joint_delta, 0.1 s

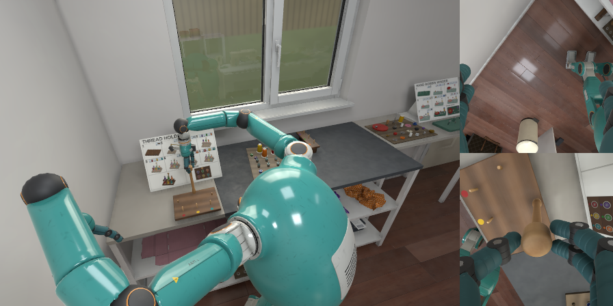R joints 115 45 -76 79 101 -93 114, 552 -70 193, 0 1 -100, 58 -82 -1, 29, tips 0 -24 145, 12 22 147, -12 22 147. L joints 68 129 -29 101 -55 105 -79, 315 484 359, 0 0 -100, 0 -100 0, 126, tips 0 75 145, 12 -74 147, -12 -74 147. Torso joints 430. Base. Camera -195 528 892, 52 -65 -56, -80 -60 -6

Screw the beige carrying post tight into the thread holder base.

R488493518495488487216507t500497500i500503500m500503500 L499498500500499499501500 B500500500
